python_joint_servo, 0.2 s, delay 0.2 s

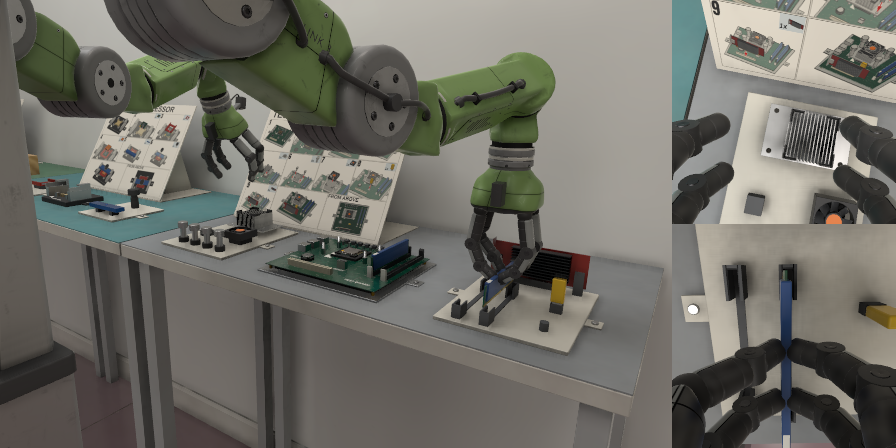R joints 12 -19 70 49 137 123 -145, 478 -281 945, 0 -1 -100, 2 -100 1, 0, tips 19 -6 145, 18 9 146, -18 8 146, -18 -6 145. L joints 17 -23 78 51 153 97 -126, 566 334 1021, 42 8 -90, 18 -98 0, 70, tips 18 43 147, 18 -43 146, -18 -42 147, -18 43 146. Torso joints 835. Base. Camera -232 -488 1192, 79 56 -25, 58 -82 1
right.servo_j([0.205, -0.340, 1.223, 0.848, 2.396, 2.140, -2.532])
right.gripper.move(0.000)
right.move_thumb(0.019, -0.006, 0.145)
right.move_index(0.018, 0.009, 0.146)
right.move_middle(-0.018, 0.008, 0.146)
right.move_ring(-0.018, -0.006, 0.145)
left.servo_j([0.301, -0.402, 1.363, 0.890, 2.678, 1.692, -2.207])
left.gripper.move(0.070)
left.move_thumb(0.018, 0.043, 0.147)
left.move_index(0.018, -0.043, 0.146)
left.move_middle(-0.018, -0.042, 0.147)
left.move_ring(-0.018, 0.043, 0.146)
torso.move(0.835)
base.move(0.000, 0.000, 0.000)

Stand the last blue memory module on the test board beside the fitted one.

right.servo_j([-0.007, -0.267, 1.222, 0.826, 2.342, 2.226, -2.373])
right.move_thumb(0.019, 0.033, 0.114)
right.move_index(0.018, -0.043, 0.096)
right.move_middle(-0.018, -0.042, 0.095)
right.move_ring(-0.018, 0.043, 0.097)
left.servo_j([0.300, -0.400, 1.362, 0.888, 2.678, 1.691, -2.206])
left.move_index(0.018, -0.042, 0.146)
left.move_middle(-0.018, -0.043, 0.147)
left.move_ring(-0.018, 0.042, 0.146)
